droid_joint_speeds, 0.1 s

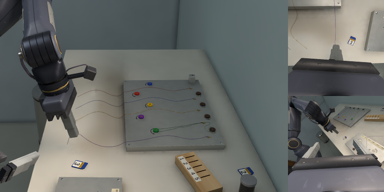R joints -6 16 -14 104 52 72 86, 437 -92 1013, 7 91 -42, 91 -23 -34, 110. L joints 38 44 72 114 106 -74 76, 445 161 851, 24 5 -97, 19 -98 0, 0. Torso joints 405. Camera 768 -531 1397, -18 84 -51, 97 22 3

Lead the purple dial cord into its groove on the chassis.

[0.01, 0.00, 0.00, 0.00, 0.00, 0.00, -0.01, 0.00, 0.35, -0.23, 0.38, 0.42, -0.14, 0.23, -0.27, 1.00, 0.002]
